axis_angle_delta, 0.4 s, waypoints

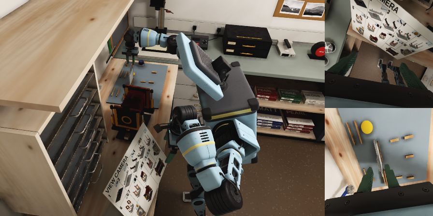R 533 -610 210, 3 0 -100, -98 17 -3, 30. L 317 289 353, 26 0 -97, 0 -100 0, 110. Base. Camera 388 923 1175, -5 -73 -68, -100 4 3

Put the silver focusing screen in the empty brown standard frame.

right position: 0.1 -0.2 -4.2; rotation: 0.05 -0.83 0.56 0.1
left position: 0.0 0.0 0.0
base: 0.0 0.0 0.0
